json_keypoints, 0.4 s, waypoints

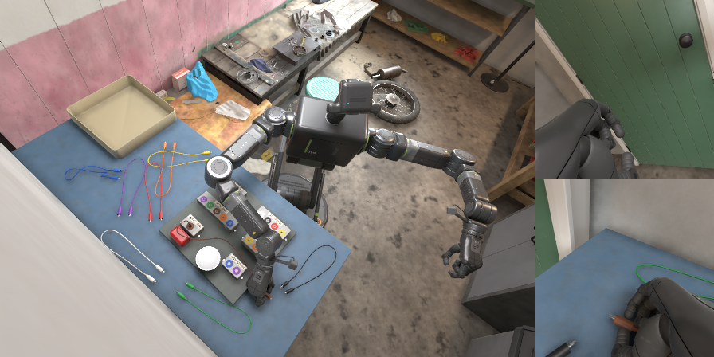R 684 -133 -3, 17 35 -92, 90 -44 0, 5, tips 17 33 106, 18 62 108, 6 43 74, -10 40 66, -21 39 59. L 538 435 189, 36 -21 -91, -93 0 -37, 11, tips 17 -29 106, 18 -65 108, 6 -43 74, -10 -40 66, -22 -39 60. Base. Camera 889 -251 1103, -53 4 -85, -14 98 13
{"right": {"points": [663.0, -175.4, 107.3, 672.4, -127.6, -3.1, 695.0, -138.6, -3.1], "thumb": [17.3, 32.5, 106.4], "index": [17.9, 61.8, 107.7], "middle": [6.3, 43.4, 73.9], "ring": [-9.6, 39.9, 65.9], "little": [-21.5, 38.9, 59.4]}, "left": {"points": [494.3, 459.8, 298.3, 523.7, 434.8, 183.7, 552.1, 434.8, 195.0], "thumb": [17.2, -28.8, 106.4], "index": [17.6, -65.4, 107.5], "middle": [6.2, -43.2, 74.4], "ring": [-10.1, -40.4, 66.2], "little": [-21.6, -39.1, 59.6]}, "base": [0.0, 0.0, 0.000]}

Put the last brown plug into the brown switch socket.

{"right": {"points": [663.5, -174.8, 109.4, 674.2, -128.5, -1.3, 693.3, -137.8, -1.4], "thumb": [17.2, 33.8, 106.3], "index": [17.9, 56.9, 107.7], "middle": [6.2, 43.8, 73.8], "little": [-21.5, 39.3, 59.2]}, "left": {"points": [494.6, 459.6, 298.3, 524.0, 434.5, 183.6, 552.4, 434.5, 195.0], "thumb": [17.1, -28.4, 106.2], "index": [17.6, -65.5, 107.6], "middle": [6.2, -43.3, 74.5], "ring": [-10.2, -40.5, 66.5], "little": [-21.3, -39.2, 60.4]}, "base": [0.0, 0.1, 0.000]}
